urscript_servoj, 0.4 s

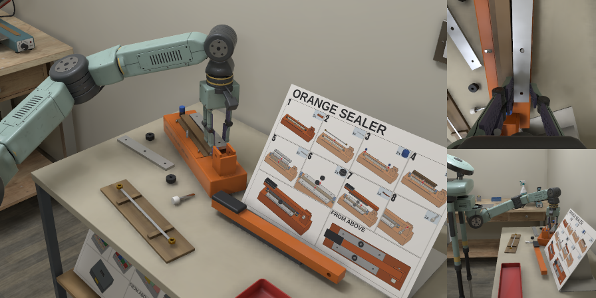R joints -20 107 78 72 77 106 58, 781 -179 927, 0 0 -100, 91 -40 0, 31. Torso joints 531. Base. Camera -86 -970 1630, 63 56 -53, 68 -73 3
servoj([-0.3501, 1.8719, 1.3596, 1.2540, 1.3371, 1.8572, 1.0165])
rq_move(190)
set_torso([0.531])
set_base([0.000, 0.000, 0.0000])

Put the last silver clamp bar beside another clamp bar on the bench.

rq_move(211)
